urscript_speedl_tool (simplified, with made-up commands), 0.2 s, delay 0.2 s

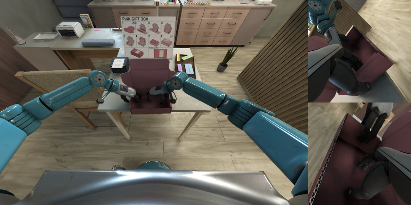R 10 525 368, 0 100 1, -94 -1 34, 61, tips 15 11 124, 21 87 125, 4 87 125. L -126 494 348, 6 99 14, -100 7 -3, 42, tips 15 -18 125, 21 -74 125, 4 -74 125. Base. Head 0 56. Camera 1322, 0 83 56, 100 0 0

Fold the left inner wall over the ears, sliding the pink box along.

right: speedl(in_tool([0.000, 0.000, 0.000, 0.00, 0.00, 0.00]), a=5)
right: rq_move(82)
right: set_thumb([0.000, 0.000, 0.000])
right: set_index([0.000, 0.000, 0.000])
right: set_middle([0.000, 0.000, 0.000])
left: speedl(in_tool([0.003, 0.005, 0.015, 0.00, 0.00, 0.00]), a=5)
left: rq_move(159)
left: set_thumb([0.000, -0.015, 0.000])
left: set_index([0.000, 0.000, 0.000])
left: set_middle([0.000, 0.000, 0.000])
set_base([0.000, 0.000, 0.00])
set_head([0.00, 0.00])
